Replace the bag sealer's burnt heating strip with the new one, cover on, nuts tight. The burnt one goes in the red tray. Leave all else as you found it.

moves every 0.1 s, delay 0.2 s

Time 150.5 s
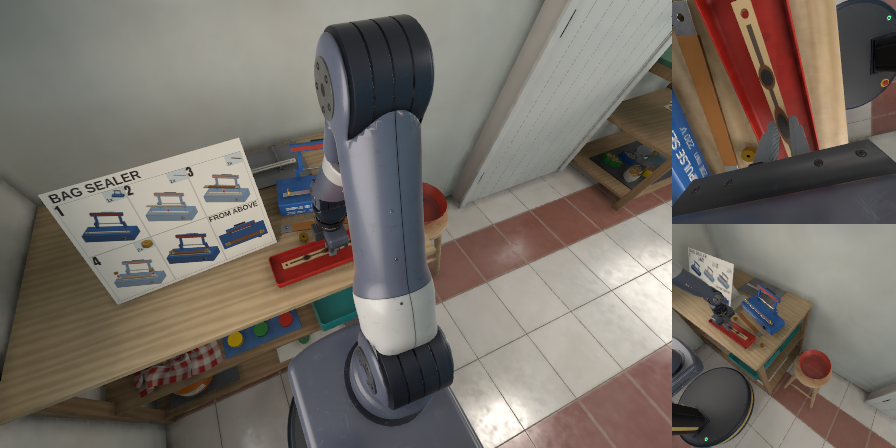C554 R497675353500600500539500408017e509538321 E478554

R501508500
R501504499
hold
hold
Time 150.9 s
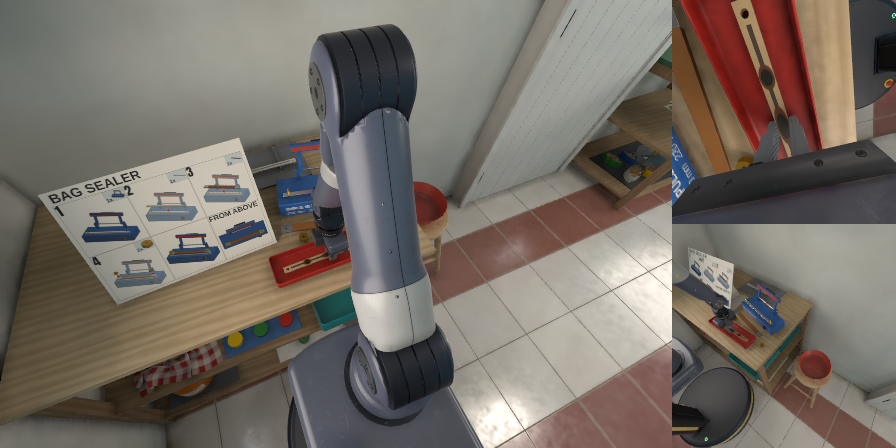C554 R497681353500600500539500408017e507542326 E478554

R500500499500500500515
R500499499500500500511
hold
R501499500
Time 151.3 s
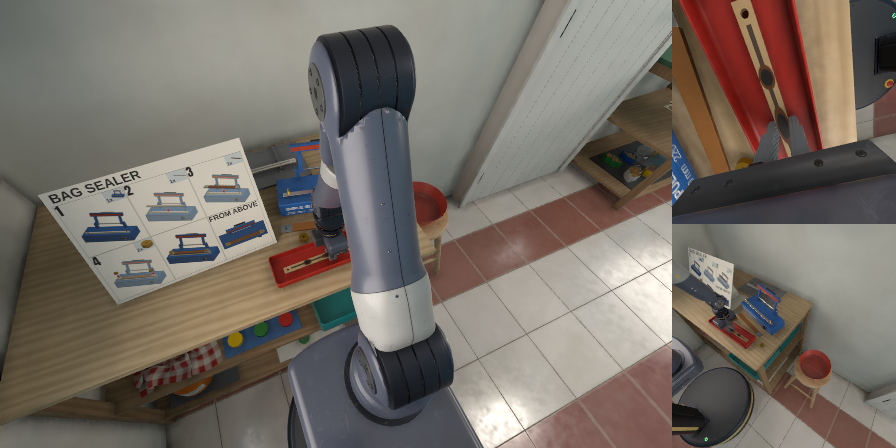C554 R497681353500600500539500408021e507542326 E478554

hold
hold
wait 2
R500490500
R499480501501500500500
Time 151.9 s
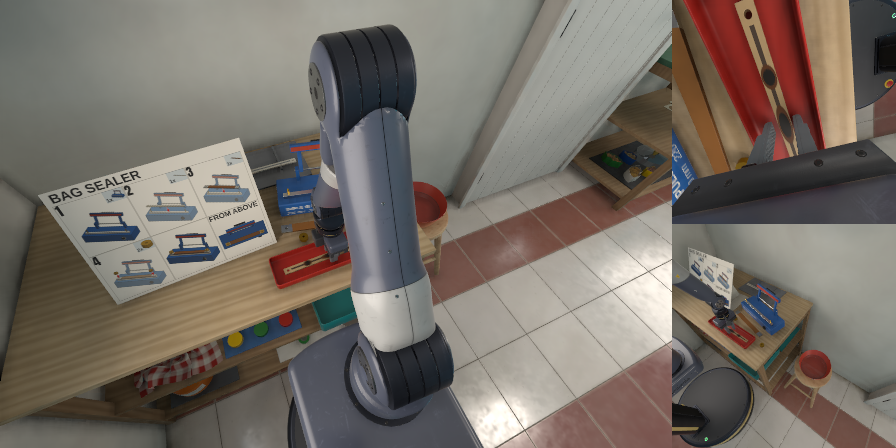C554 R497680353500600500539500408028e507542326 E478554

R495472507505500502500
R490469516509500504500
R482471528515500506500
R476474538520501508500
